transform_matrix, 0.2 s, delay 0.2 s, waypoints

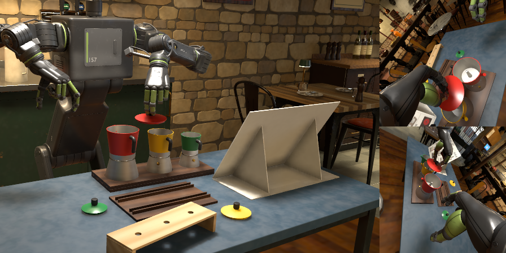R 453 -353 250, 0 0 -100, 64 77 0, 85, tips 15 -3 124, 24 96 125, 6 97 125, -10 40 66, -21 39 59. L 530 -71 226, -1 1 -100, -77 64 1, 9, tips 16 -35 123, 24 -59 125, 6 -60 125, -10 -42 56, -22 -42 51. Base. Camera 1726 -921 567, -74 63 -26, 63 77 6
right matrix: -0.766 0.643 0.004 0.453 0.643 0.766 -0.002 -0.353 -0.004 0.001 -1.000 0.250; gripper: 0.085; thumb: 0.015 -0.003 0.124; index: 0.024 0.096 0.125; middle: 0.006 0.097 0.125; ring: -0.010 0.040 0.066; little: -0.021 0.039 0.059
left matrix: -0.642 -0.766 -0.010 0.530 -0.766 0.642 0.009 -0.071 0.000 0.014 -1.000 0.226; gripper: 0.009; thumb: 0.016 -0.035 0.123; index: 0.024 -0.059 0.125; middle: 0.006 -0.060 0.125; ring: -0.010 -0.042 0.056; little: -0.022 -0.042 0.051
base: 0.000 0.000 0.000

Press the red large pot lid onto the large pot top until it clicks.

right matrix: -0.766 0.643 0.008 0.453 0.643 0.766 0.000 -0.353 -0.006 0.005 -1.000 0.250; gripper: 0.086; thumb: 0.014 -0.004 0.124; index: 0.024 0.097 0.126; middle: 0.006 0.098 0.125
left matrix: -0.659 -0.752 -0.004 0.518 -0.752 0.659 0.001 -0.155 0.002 0.004 -1.000 0.219; gripper: 0.000; thumb: 0.016 -0.049 0.119; index: 0.023 -0.054 0.123; middle: 0.006 -0.052 0.122; little: -0.022 -0.042 0.050
base: 0.000 0.000 0.001
